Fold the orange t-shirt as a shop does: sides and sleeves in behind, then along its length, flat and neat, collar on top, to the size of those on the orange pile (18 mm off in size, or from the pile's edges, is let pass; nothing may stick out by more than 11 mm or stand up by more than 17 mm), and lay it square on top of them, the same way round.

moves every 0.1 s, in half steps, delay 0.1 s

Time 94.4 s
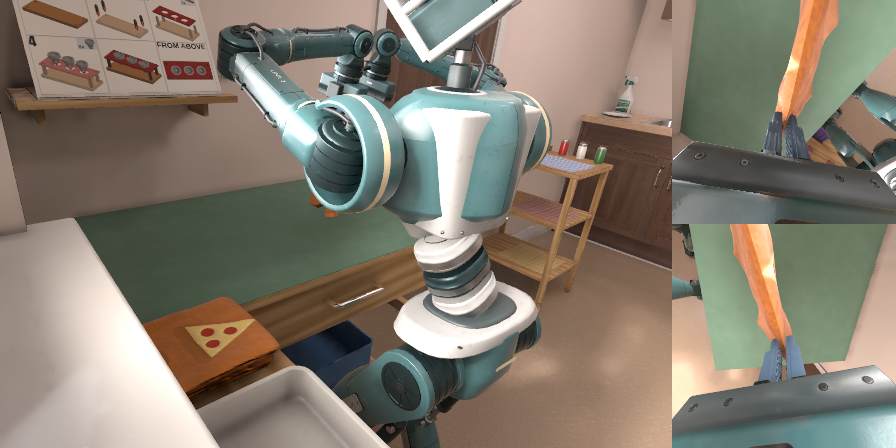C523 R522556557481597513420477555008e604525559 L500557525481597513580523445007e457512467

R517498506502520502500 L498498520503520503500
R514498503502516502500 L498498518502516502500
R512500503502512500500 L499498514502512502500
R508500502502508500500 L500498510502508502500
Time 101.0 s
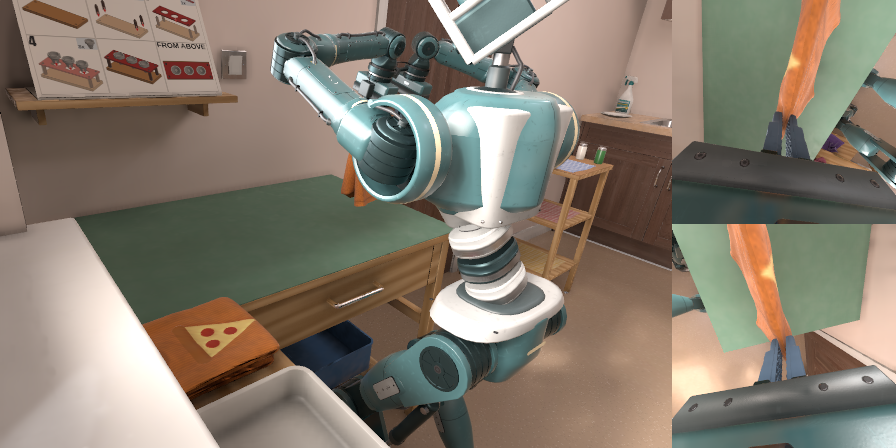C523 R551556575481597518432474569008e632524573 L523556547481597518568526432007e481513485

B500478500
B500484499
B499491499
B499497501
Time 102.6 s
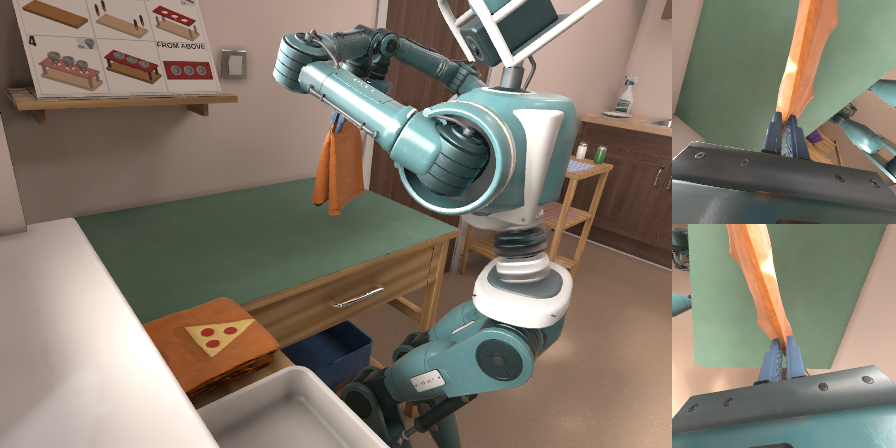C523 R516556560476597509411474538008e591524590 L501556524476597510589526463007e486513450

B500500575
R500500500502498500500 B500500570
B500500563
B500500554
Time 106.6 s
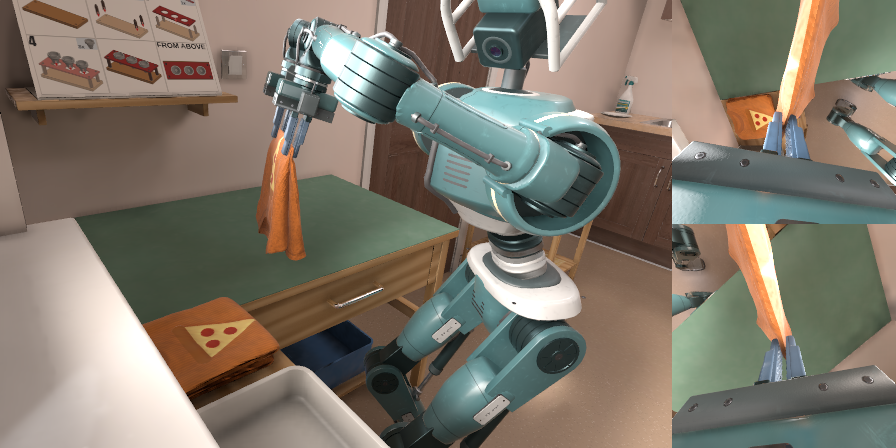C523 R471556495475597494406474476008e513524565 L481556457475596493593526524007e514513390

hold
B500500501
hold
B500500502
B500500503
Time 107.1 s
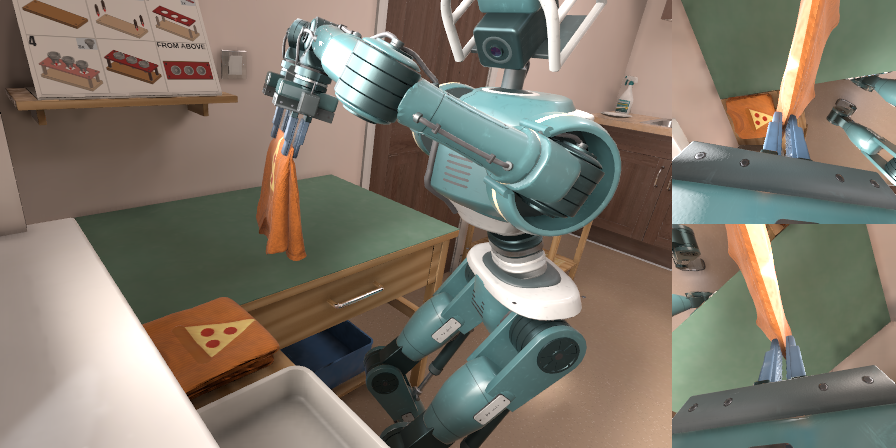C523 R471556495475597493407474476008e512524564 L481556457475596493593526525007e514513389

B500500504
B500500504
B500500504
B500500505
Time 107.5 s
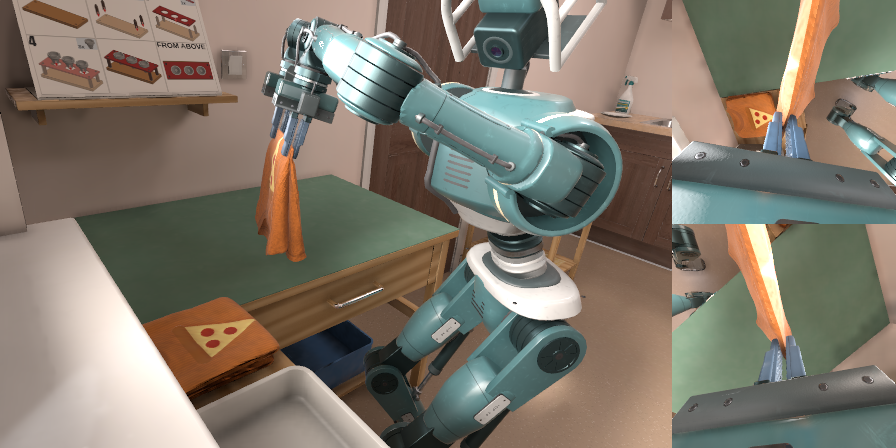C523 R470556493475597493407474475008e511524563 L481556456475596493593526525007e515513389

B500500505
B500500506
B500500506
B500500507
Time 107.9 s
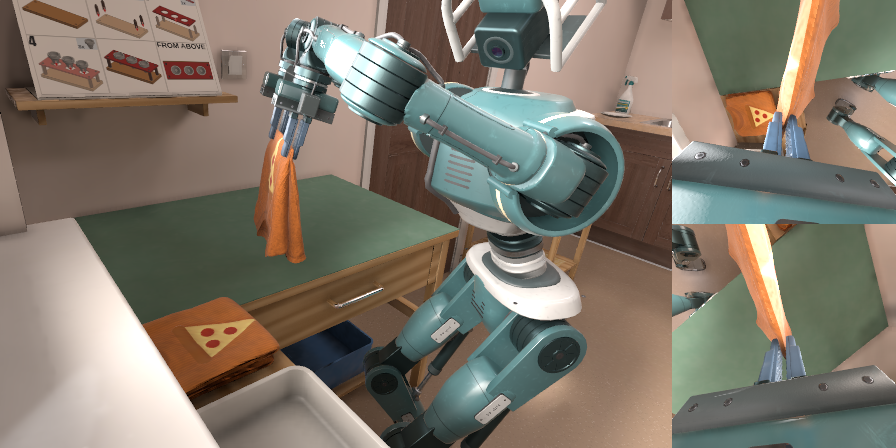C523 R470556492475597493407474473008e510524562 L481556454475596492593526527007e516513387

B500500507
B500500508
B500500508
B500500508
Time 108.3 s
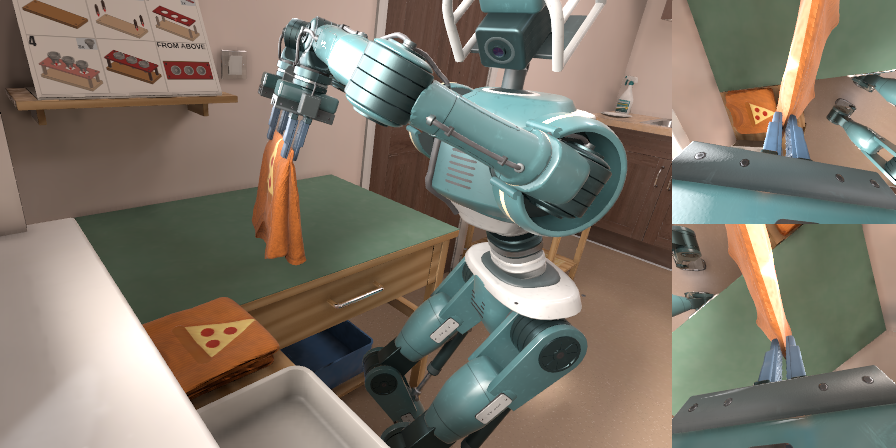C523 R469556489475597492408474471008e508524560 L481556452475596492592526529007e517513386

B500500509
B500500509
B500500491
B500500482
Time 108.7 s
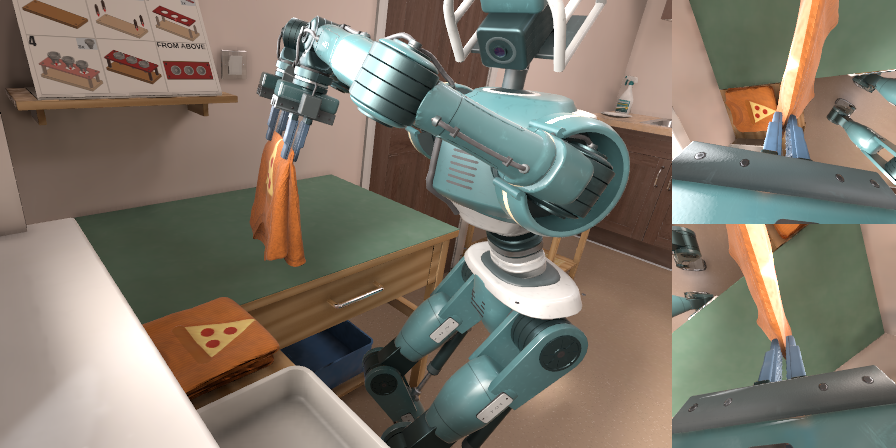C523 R469556487475597492408474470008e506524559 L481556451475596492592526530007e518513385

B500500486
hold
hold
hold
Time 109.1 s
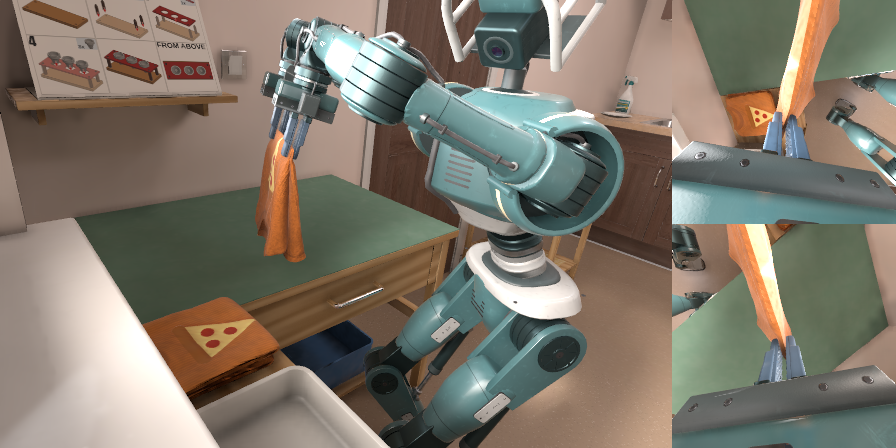C523 R470556492475597493407474473008e510524562 L481556455475596492593526527007e516513388

hold
hold
hold
hold
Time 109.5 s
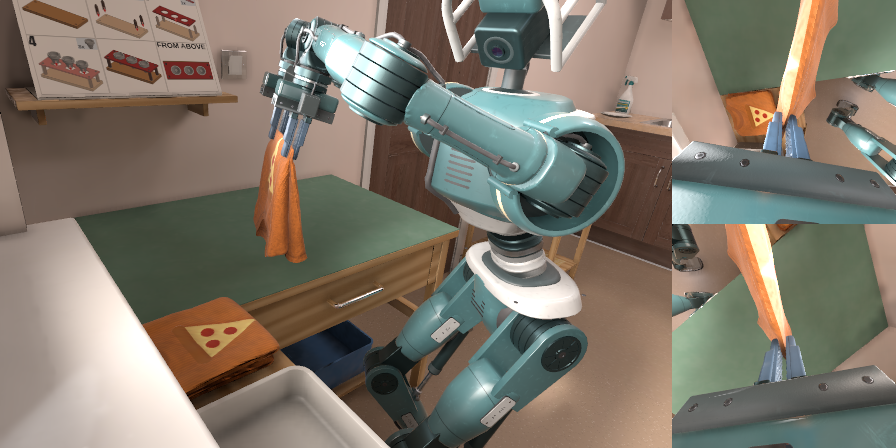C523 R470556492475597493407474473008e510524562 L481556454475596492593526527007e516513387

hold
hold
hold
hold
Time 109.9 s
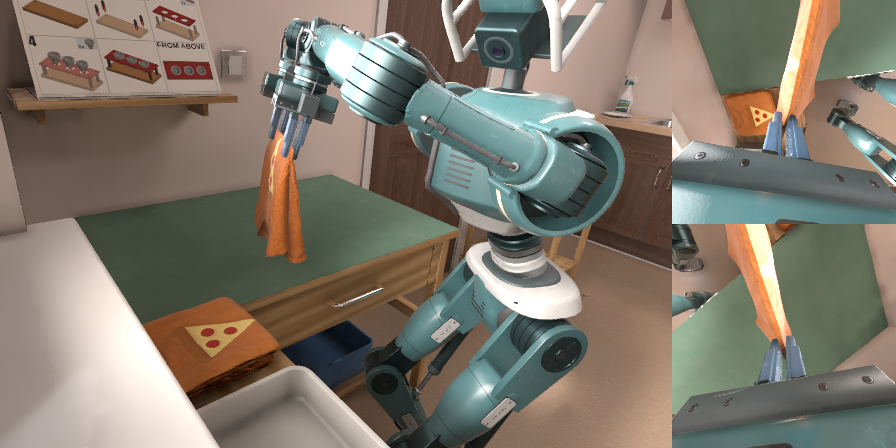C523 R470556492475597493407474473008e510524562 L481556454475596492593526527007e516513387

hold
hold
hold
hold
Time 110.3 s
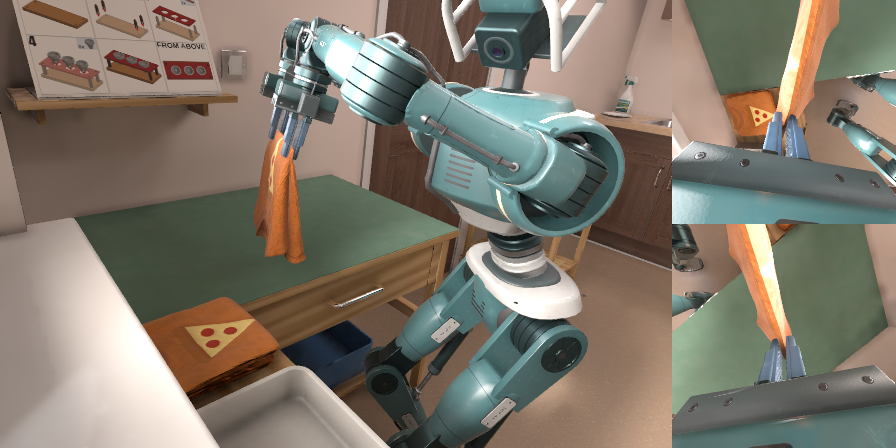C523 R470556492475597493407474473008e510524562 L481556454475596492593526527007e516513387

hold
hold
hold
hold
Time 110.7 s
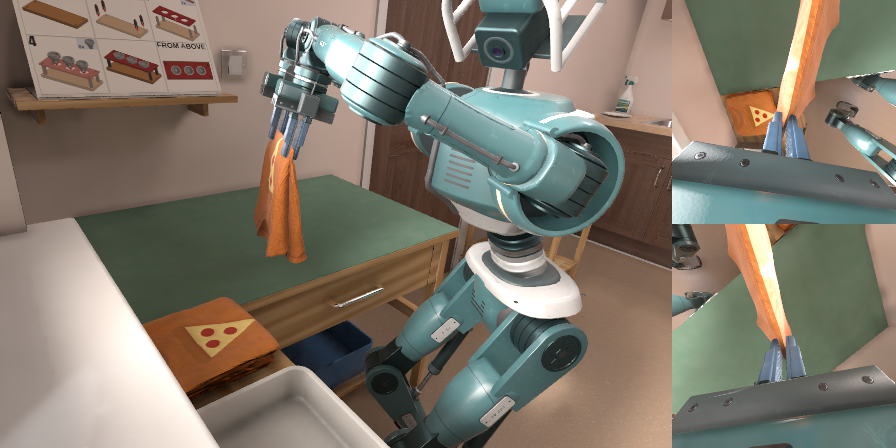C523 R470556492475597493407474473008e510524562 L481556454475596492593526527007e516513387

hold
B499503500
B498511500
B496519500
B495523500
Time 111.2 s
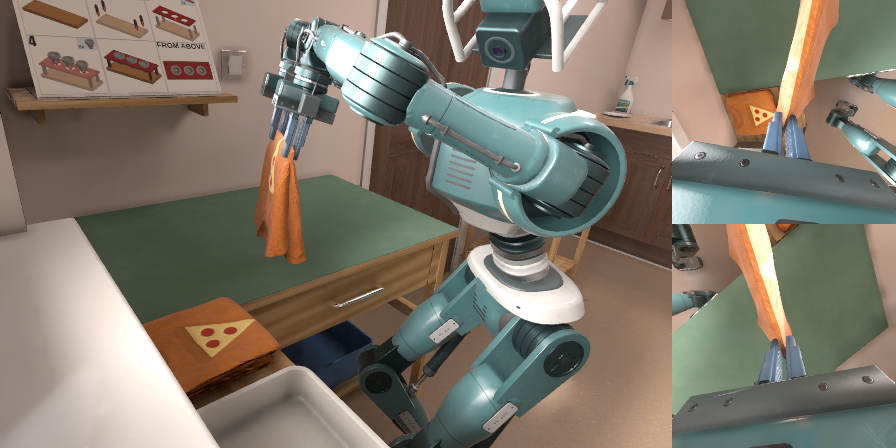C523 R470556490475597492407474473008e511524560 L482556453475596492593526527007e517513386

B494523500
B496518500
B498509500
B500502507
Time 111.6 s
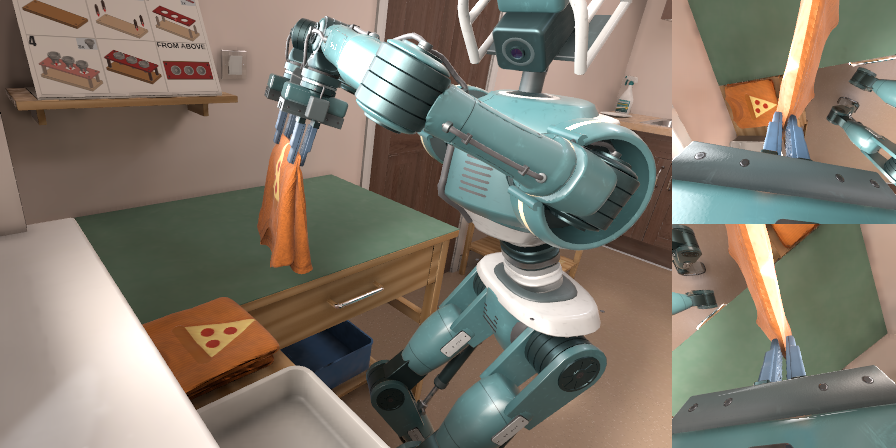C523 R474556480475597493407474473008e514524551 L485556443475596493593526527007e520513376

B500499521
B500499537
B500500544
B500500539
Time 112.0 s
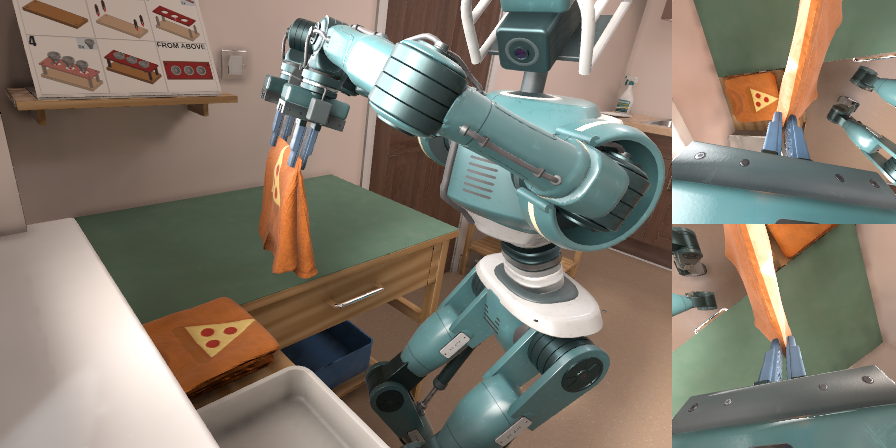C523 R473556473476597491409474468008e508524546 L486556436475596491591526532007e525513371

B500500524
hold
hold
hold
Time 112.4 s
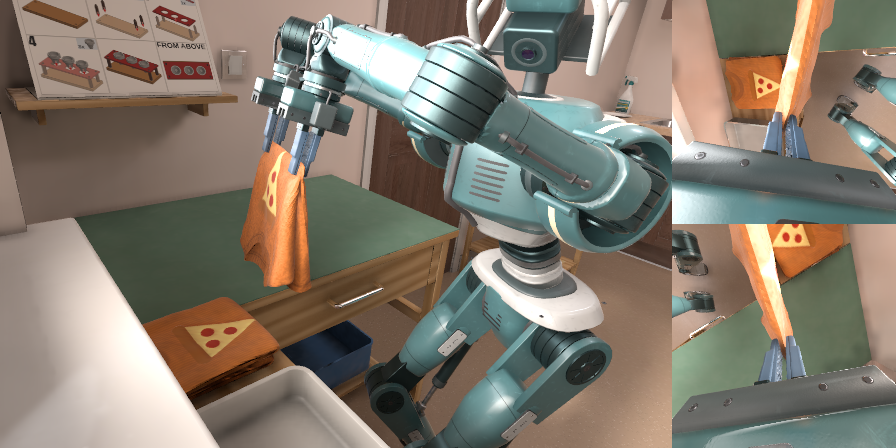C523 R471556463476597489412474460008e501524538 L487556427476596489588526540007e532513366

hold
hold
hold
R497500495500498502500 L497500495500498502500
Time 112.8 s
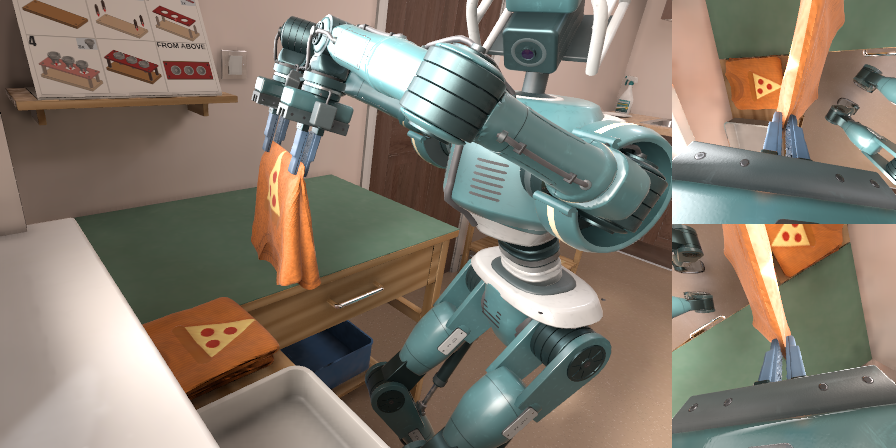C523 R471556463476597489412474461008e501524539 L487556428476596489588526539007e531513366

R492498488499496504500 L496502491499496504500
R488498481499494504500 L493502484499496504500
R485500474497494505500 L489500477497494505500
R480500469496494507500 L486500470496494507500
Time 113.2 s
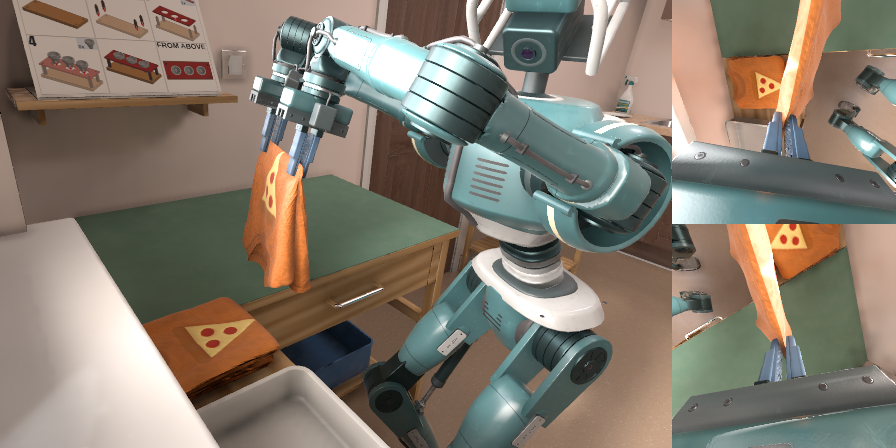C523 R470556461475596488413472459008e500524537 L487557426474596488587528541007e532513365

R475500462496492509500 L485500466496492509500
R473500455494492511500 L482500461496492511500
R470500451493490513500 L479500457493492513500
R466500448493490515500 L477500454493490513500
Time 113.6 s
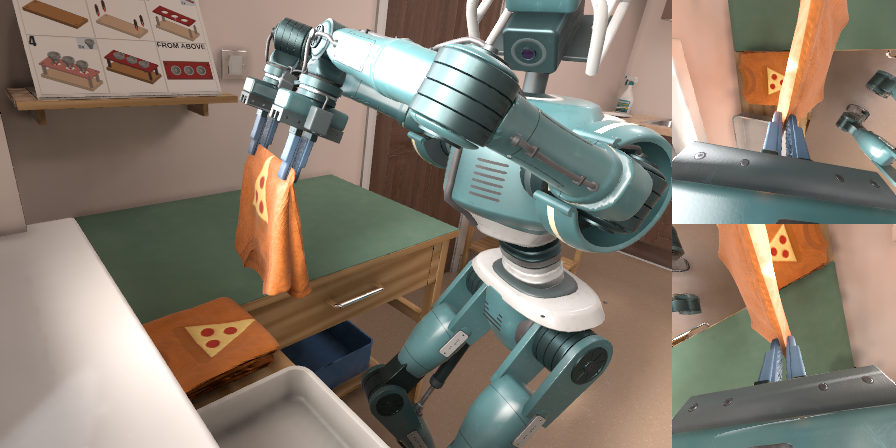C523 R465556453470594484417466456008e498524532 L483557419469594484583535544007e533513361

R466500448491490512500 L477500454493490513500
R468500448491490512500 L477500454491490512500
R468500448491490512500 L477498454491490512500
R466500448493490513500e490500469 L479498455491490512500
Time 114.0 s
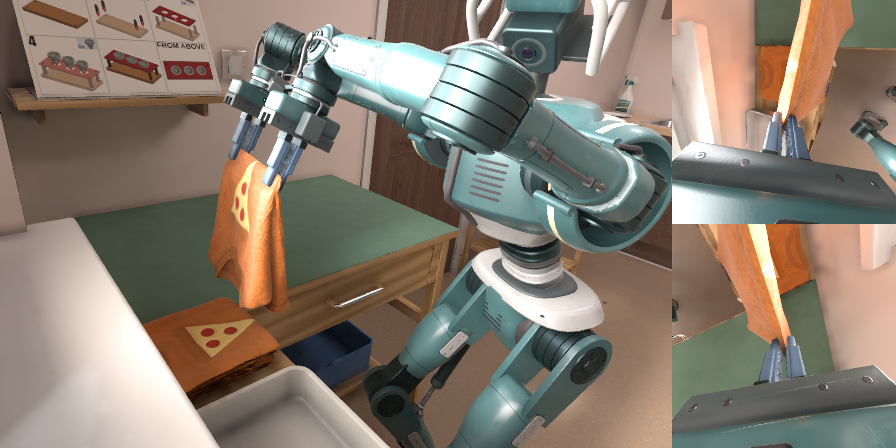C523 R458556442463590476424456452008e495525525 L478557409462589476576545547007e535513357

R467500446491492512500e492500472 L477500454493490513500
R469500446491492512500 L477500454492490510500
R468502448491490512500 L477500454492490510500
R466500448491490512500 L477500454491490512500e511496486
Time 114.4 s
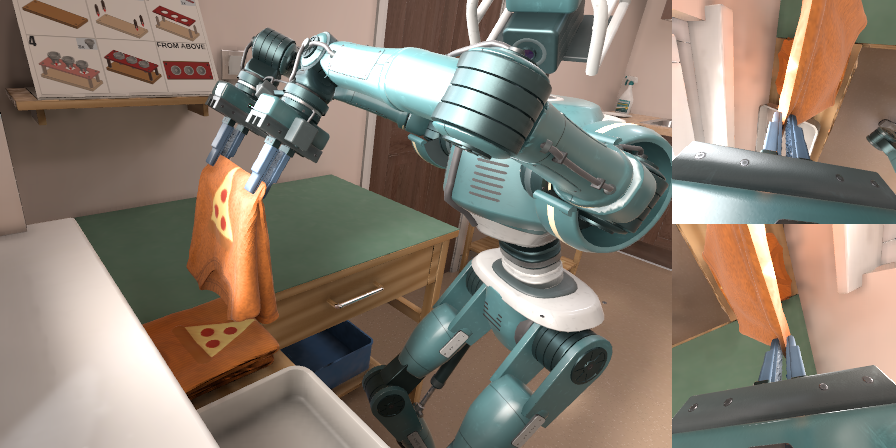C523 R451556431457585469431447450008e492525518 L474557399457584468568554550007e537513354

R468500448491490512500 L479500455491492512500
R471500453491492512500 L480500461492492510500
R474500460492492510500 L483500466492492509500
R478500467494494507500 L486500470494494507500
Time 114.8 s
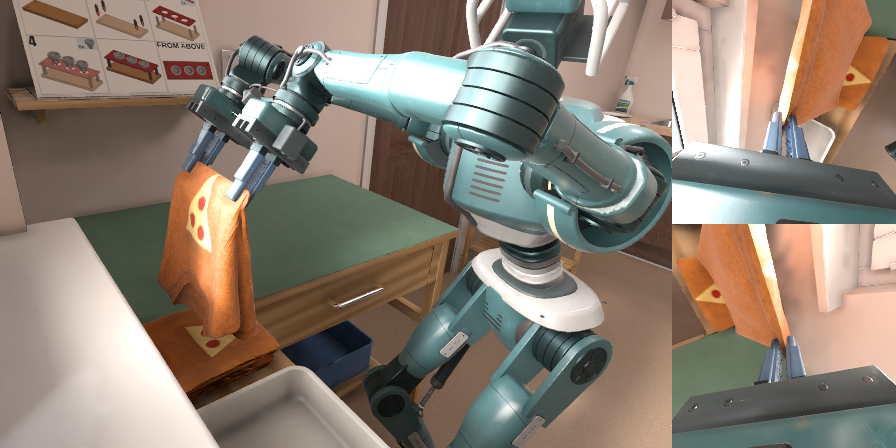C523 R444556420453579461439439449008e491528512 L469557390452579460560562550007e539513351

R484500472494496507500 L489498475494496507500
R489500477495496505500 L492500482497496505500
R491500486497496503500 L492500488497496503500
hold
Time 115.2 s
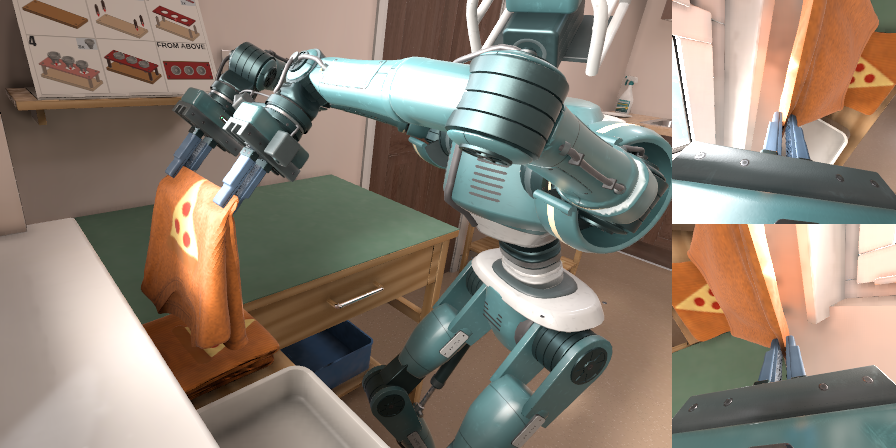C523 R440556413451575456444434450008e490529507 L466557385450575456556566550007e540514350

R498500498500500502500
hold
hold
L500500500
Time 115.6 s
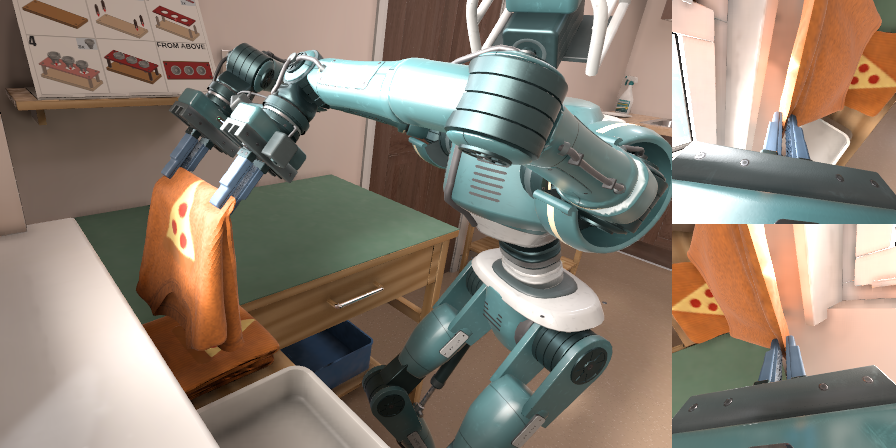C523 R440556413451575455445433450008e490530507 L466557384451574455555567550007e539514350

hold
hold
hold
hold
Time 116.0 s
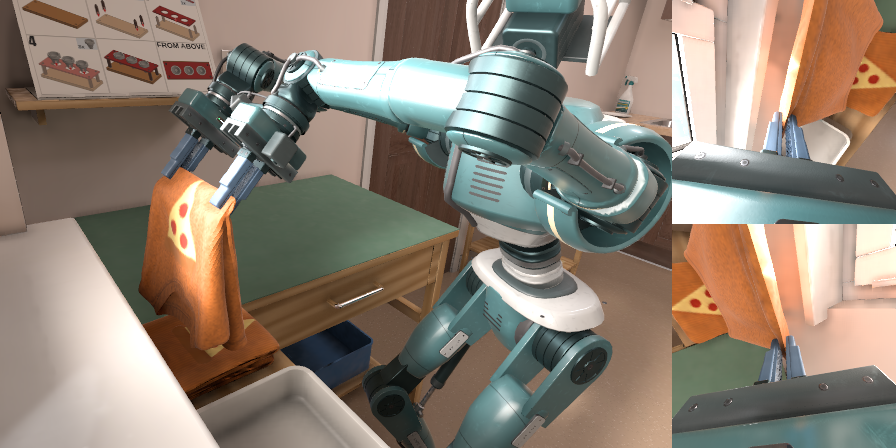C523 R440557413451575455445433450008e490530507 L466557384451574455555567550007e539514350

hold
hold
hold
hold
hold
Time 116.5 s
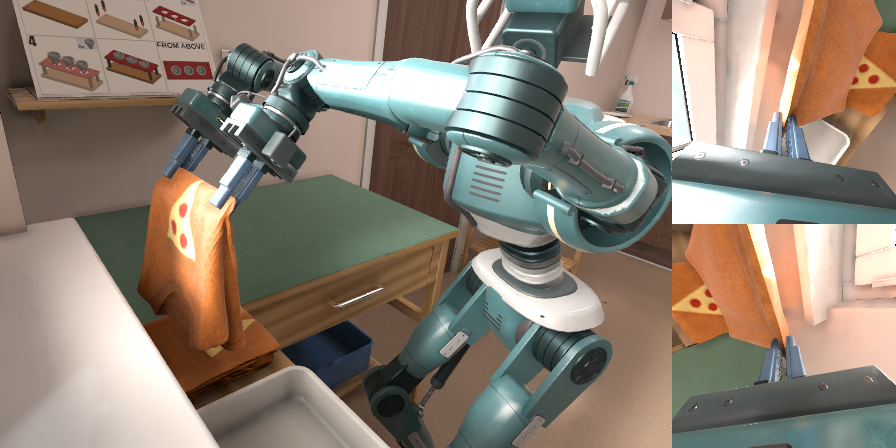C523 R440556413451575455445433450008e490530507 L466557384451574455555567550007e539514350

R498500500498500502500 L498502498500500502500
R495502497495498503500 L495504495497500503500
R490504492495498505500 L490506492495500505500
R486506489494500507500 L486506489494500507500
R484510486494500509500 L484508486494500507500
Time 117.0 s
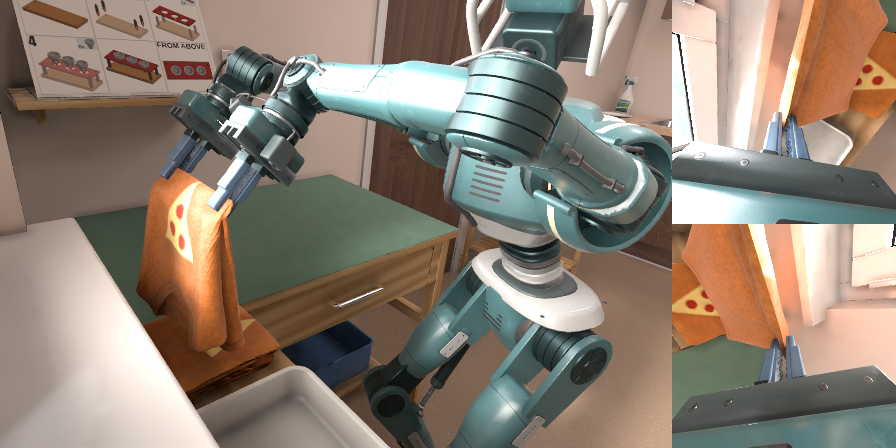C523 R438557412450573453446431451007e489531507 L465558383449572454554569549007e539514350

R483512484492500510500 L483510484492500509500
R478514481489500512500 L477512483489500512500
R474514480489500512500 L474514480489500512500
R472516480489500512500 L472516478489500512500
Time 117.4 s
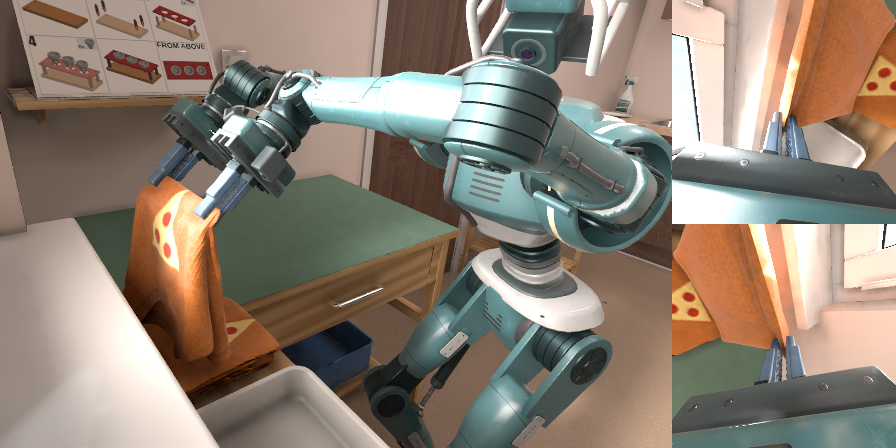C523 R435559408445566449451425455007e489534506 L461560380445566450549575545007e539516350

R474514478489500514500e498514491 L474516478489500514500
R474514478487500514500 L474514478489500514500
R474514480487500512500 L474514478489500512500
R475514482489502512500 L475514482489500512500e494506507
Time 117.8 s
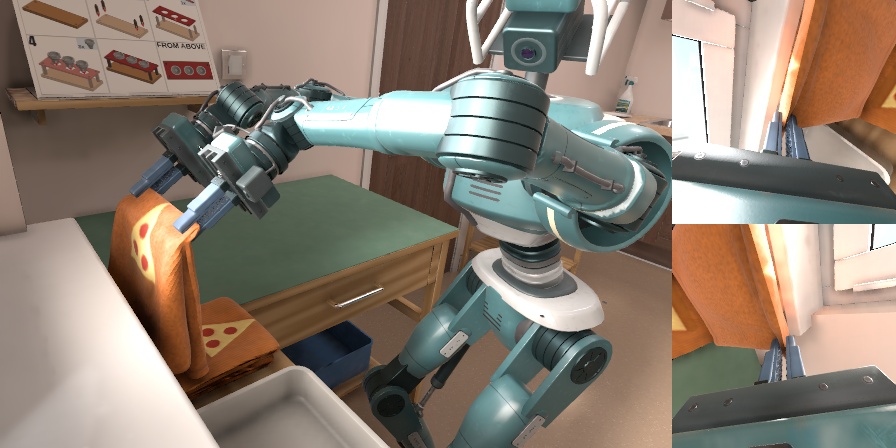C523 R429562404439557444458418462007e488538504 L455563375439557445542582539007e537518350

R479512483492502510500 L479512483490500510500
R484508486492500509500 L483506486492500509500
R486506489494500507500 L486506489494500507500
R488506491494500507500 L490506492497500505500
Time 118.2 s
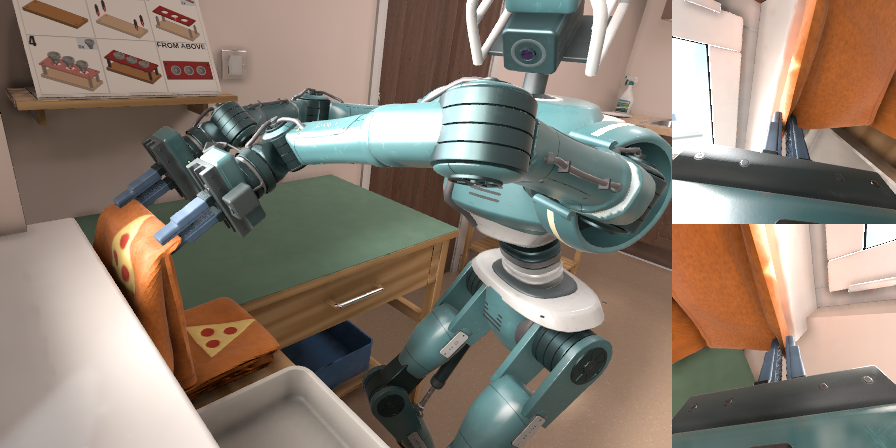C523 R425565400436549441464413467007e488542502 L450566371435549441536587533007e536520351

R493504492 L493504494497500503500
R497502497
hold
L500500500
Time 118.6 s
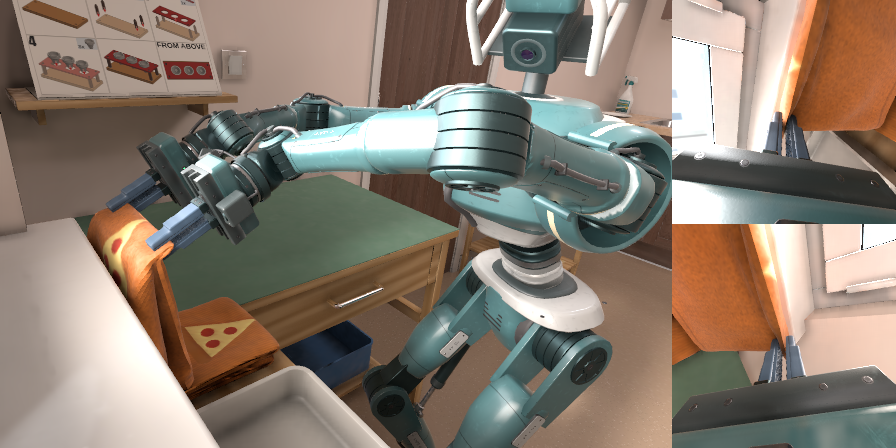C523 R423566399434546440466411469007e488544500 L449567370434546440534589531007e535521351

hold
hold
hold
hold
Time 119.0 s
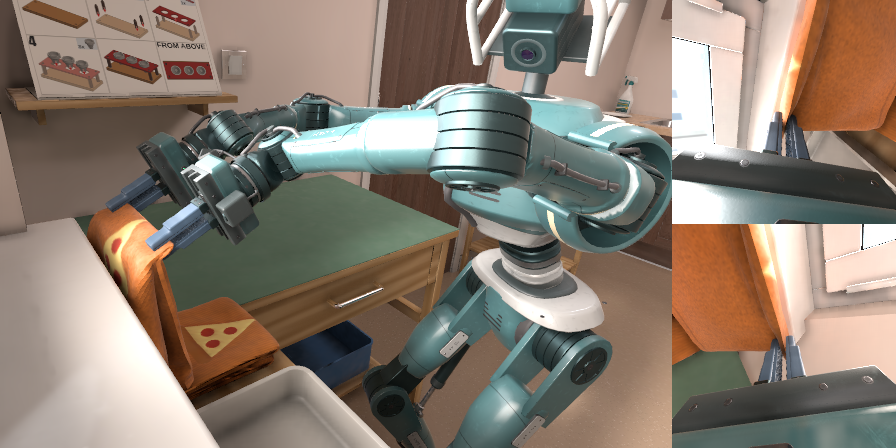C523 R423566399434546440466411469007e488544500 L449567370434546440534589531007e535521351

hold
hold
hold
hold
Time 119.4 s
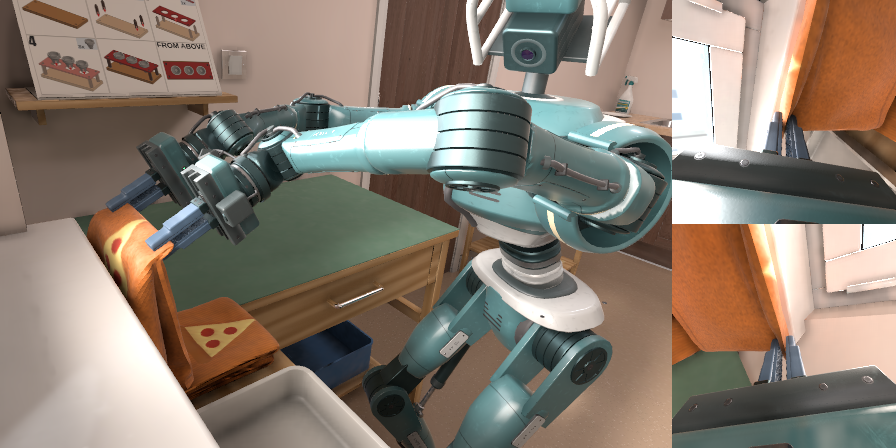C523 R423566399434546440466411469007e488544500 L449567370434546440534589531007e535521351

hold
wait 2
R497500497 L497500497
R493500494 L493500492
R490500490500500500500 L490500490
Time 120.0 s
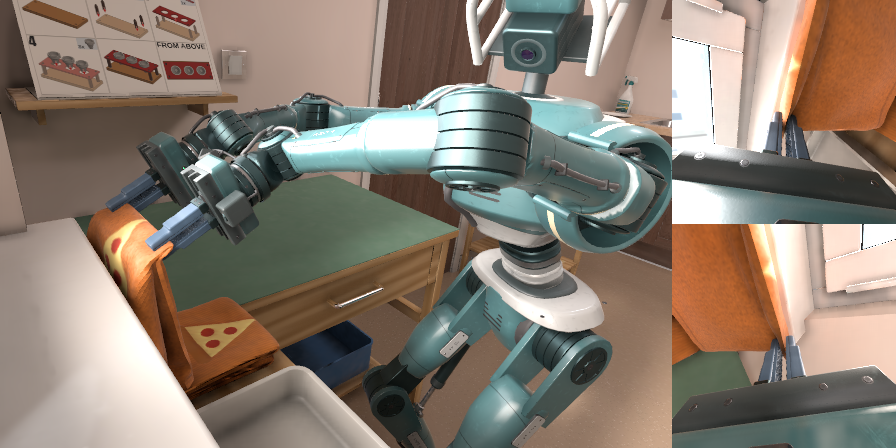C523 R423566399434546440466411469007e488544500 L448567370434546440534589531007e535521351

R486498487500500498500 L488498487500500498500
R484498486502500498500 L486498487502500498500
R486500487502500498500 L486500487502500498500
R488502489502500498500 L488502487503500497500
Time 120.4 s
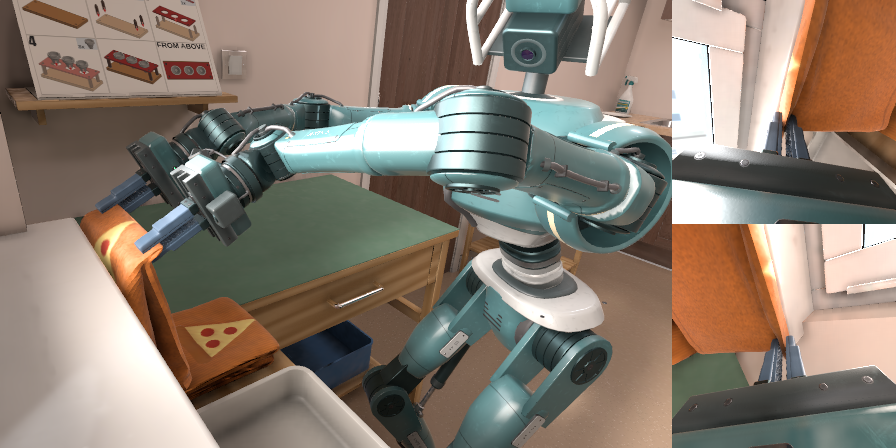C523 R420566396435547440465412469007e488543496 L446567367434547441535588532007e535522351

R491502492503500497500 L492500490
R495504497 L497500495502500498500
R498506500 L500504500
R502512502 L502512502
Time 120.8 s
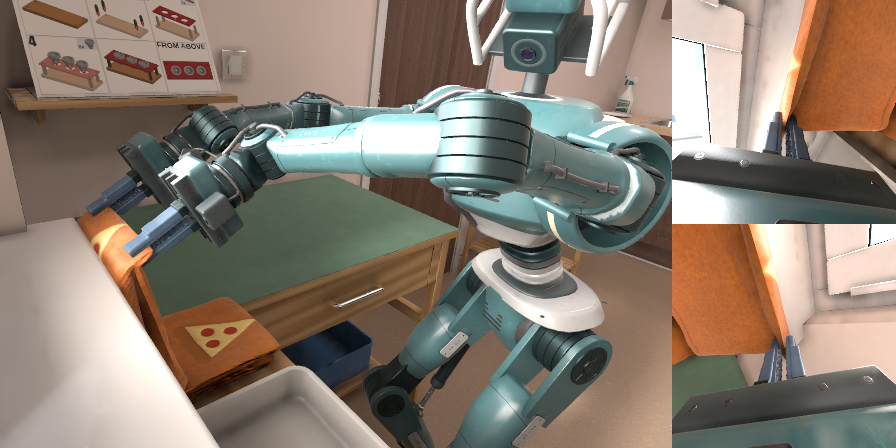C523 R418567394436549441463413467007e489542492 L444567365435549442537587533007e535522351

R503518503 L503518503
R503522503 L505520505
R505520505 L505520505
R508520510 L509522508
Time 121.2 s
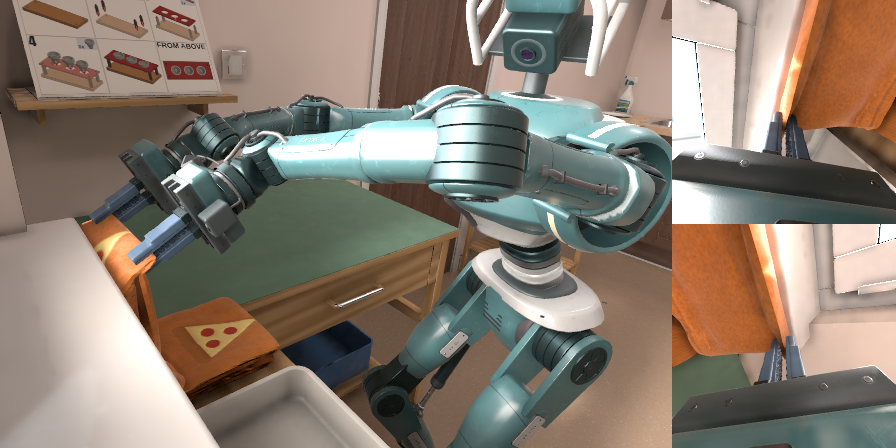C523 R419570395436550441463413467007e489544493 L445570366435550442537587533007e535524350

R512520513 L512520511
R516522514 L516520514
R519522516 L519522516
R522524521e500506529 L522524521e497500505
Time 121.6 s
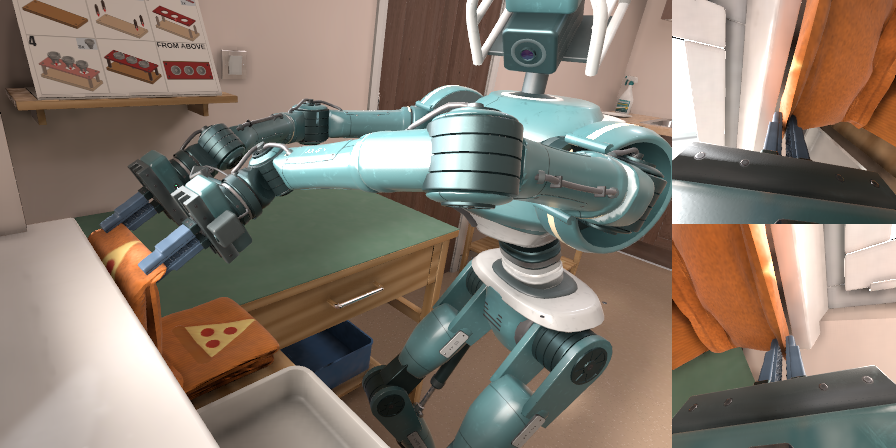C523 R421574397436549441463413467007e488547497 L447575368435550442537587533007e534526350

R524524523 L524524523
R522520523 L524522522
R521520519 L522520519
R516514514 L517514516
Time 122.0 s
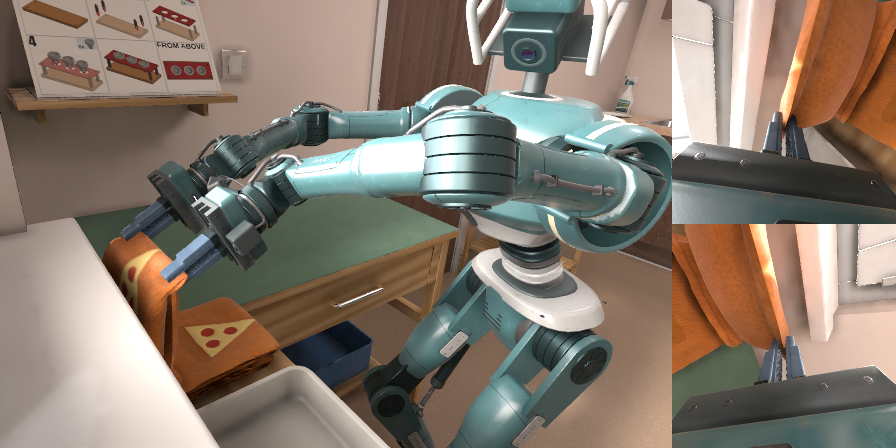C523 R426579402436549441463413467007e488549504 L452580373436550442537587534007e534527351

R512510511 L512510511
hold
R502502502 L502502500
hold
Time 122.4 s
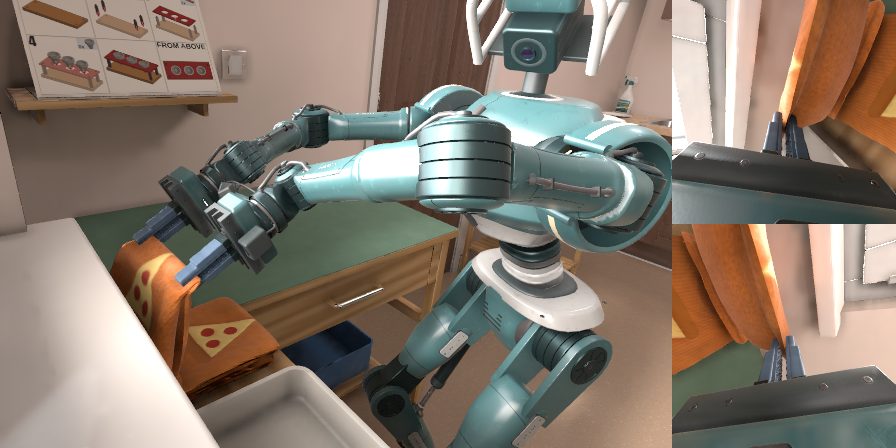C523 R429582404436549441463413467007e489551507 L455582375436550442537587533007e533528352

hold
hold
hold
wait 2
R503494503 L503496503
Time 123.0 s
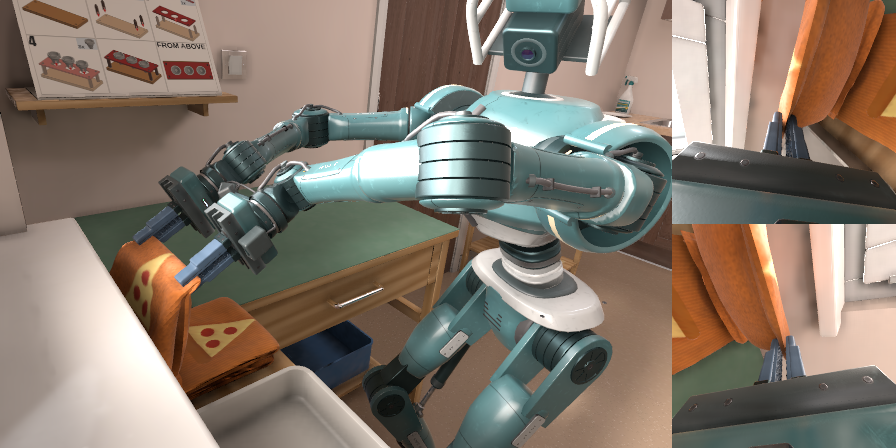C523 R429582404436550441463413467007e489551507 L455582375436550442537587534007e533528352

R507490506 L509490508
R512486511 L512484511
R517482514 L515482516
R519480518502500500500 L519482518
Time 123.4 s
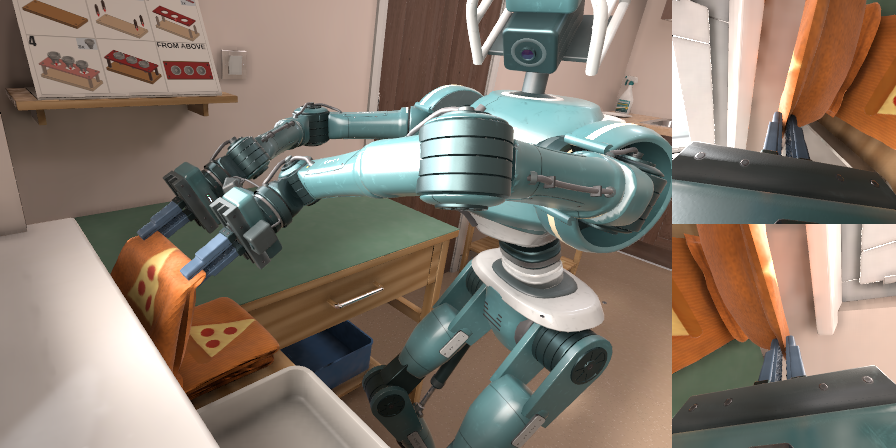C523 R431580406436549441463413467007e489550508 L457580377436550442537587534007e533527352

R522482521 L524484522
R522488521 L524488522500498500500
R522492521 L522492521
R520494521 L520494521
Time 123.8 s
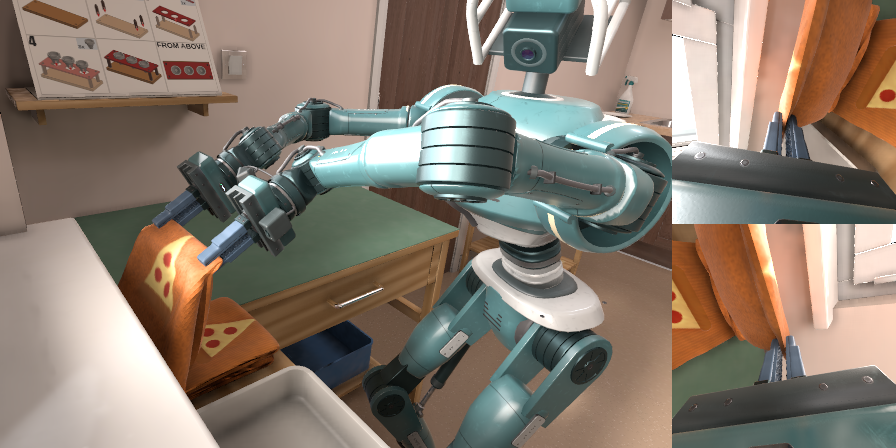C523 R435576410436550442463413466007e489548514 L461577381436550442537587534007e533525353

R521496519 L522496519
R519498516 L519498516e498490508
R516500514 L516500514
R510500510 L510500510
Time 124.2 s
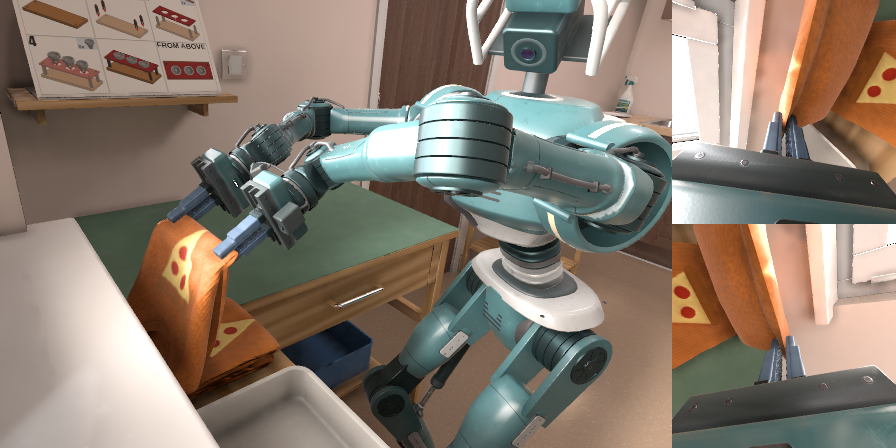C523 R440576414436550442463413466007e490548518 L466576385436550442537587534007e533524354

R507498506 L507500508
hold
L502500500
R500500500
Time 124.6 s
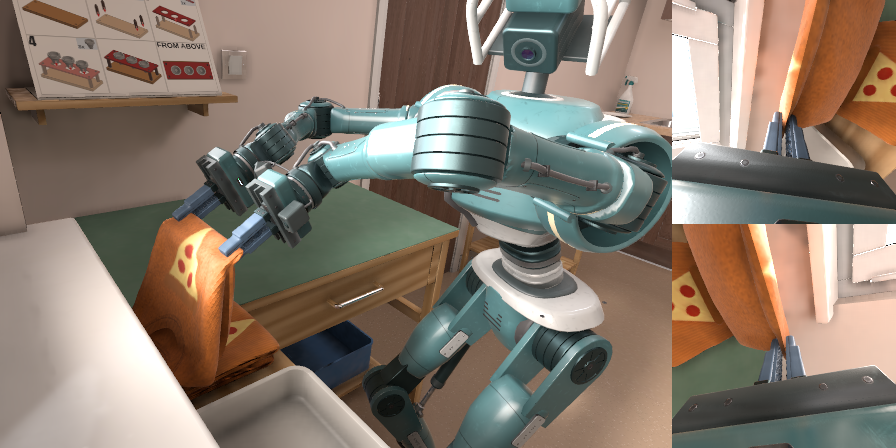C523 R441576415436550442463413466007e491548520 L467576386436550441536587534007e532523355

hold
hold
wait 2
L498500500
hold
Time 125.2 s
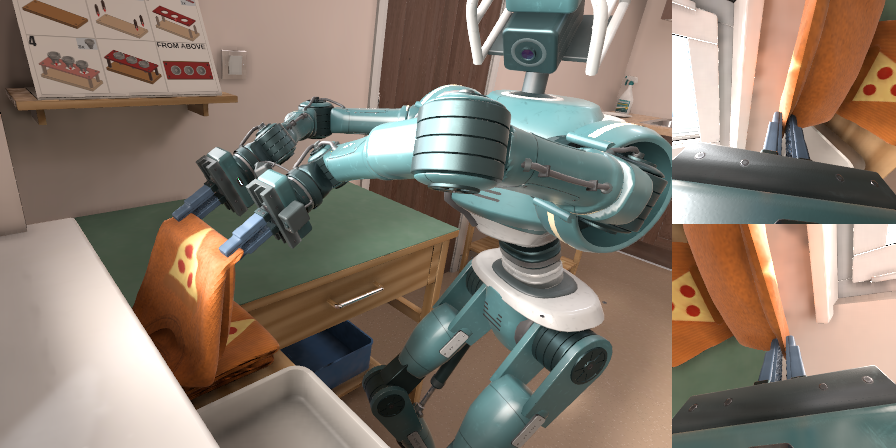C523 R441576415436550442463413466007e491548520 L467576386436550441537587534007e532523355

hold
hold
R502504502 L503504503
R505510505 L505510505
R509516508 L509516508
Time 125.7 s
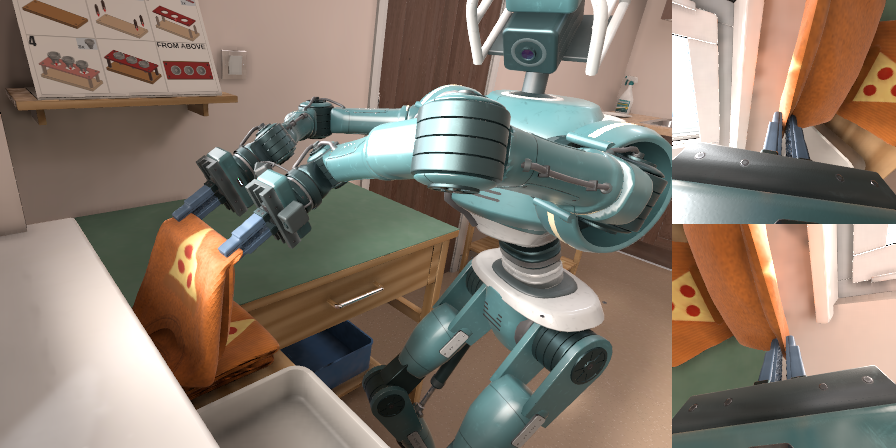C523 R441576415436550442463413466007e491548520 L467577387436550441537587534007e532523355

R510522510 L510520510
R514528513 L514526513498502500500
R516530514 L516530514
R517532516500502500500 L517532514
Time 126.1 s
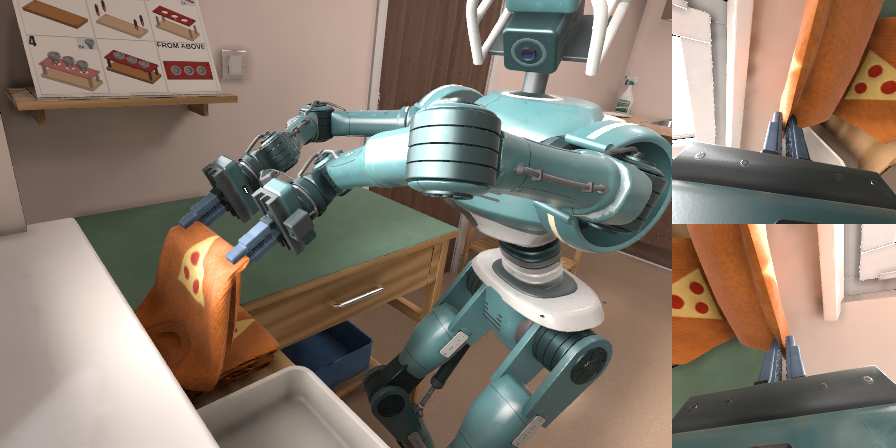C523 R443580417436550442463413466007e492551523 L469581389436550442537587533007e531526356

R517534516 L519532516
R517534516 L519532516
R515532516 L517532514
R517532516 L517532514
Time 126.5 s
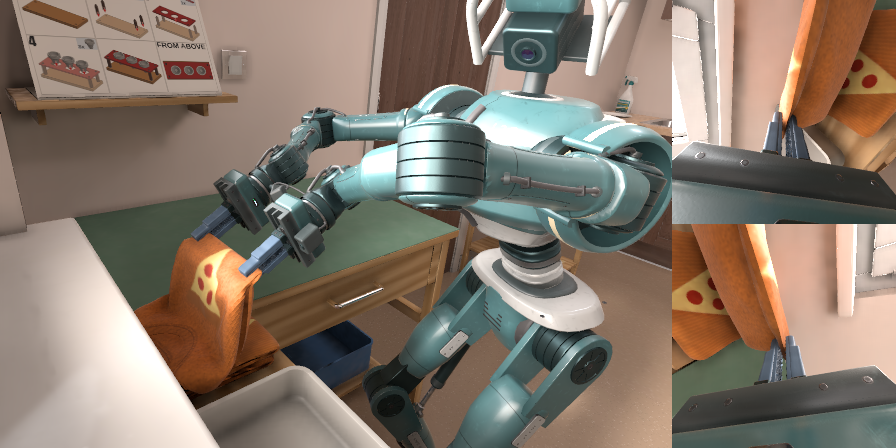C523 R447587421436550442463414466007e493555526 L473588392436550442537587533007e529530359

R517532516 L517532516e491514514
R517532516 L517530516
R517530516 L517530516
R517530514 L517532516
